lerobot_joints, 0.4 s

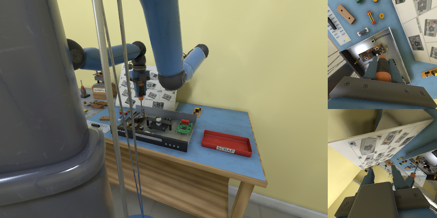R joints 45 13 95 54 -99 50, 516 -402 242, 59 54 -60, -74 8 -66, 50. L joints -50 36 61 0 -97 -111, 437 -216 163, 0 0 -100, 31 -95 0, 30. Torso joints 794. Base. Camera -338 -132 436, 87 -24 -43, -26 -96 1
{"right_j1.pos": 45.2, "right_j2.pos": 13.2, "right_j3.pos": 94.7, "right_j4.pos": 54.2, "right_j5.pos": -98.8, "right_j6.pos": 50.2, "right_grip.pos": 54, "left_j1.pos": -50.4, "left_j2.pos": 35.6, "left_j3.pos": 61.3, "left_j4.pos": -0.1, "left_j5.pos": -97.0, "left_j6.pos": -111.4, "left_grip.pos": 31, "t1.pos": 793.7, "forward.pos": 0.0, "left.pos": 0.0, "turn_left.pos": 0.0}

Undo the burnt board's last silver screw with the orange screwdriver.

{"right_j1.pos": 45.2, "right_j2.pos": 13.3, "right_j3.pos": 94.6, "right_j4.pos": 54.1, "right_j5.pos": -98.8, "right_j6.pos": 50.3, "right_grip.pos": 54, "left_j1.pos": -50.3, "left_j2.pos": 35.9, "left_j3.pos": 60.3, "left_j4.pos": 0.1, "left_j5.pos": -96.3, "left_j6.pos": -60.6, "left_grip.pos": 0, "t1.pos": 793.2, "forward.pos": -0.1, "left.pos": 0.0, "turn_left.pos": 0.0}
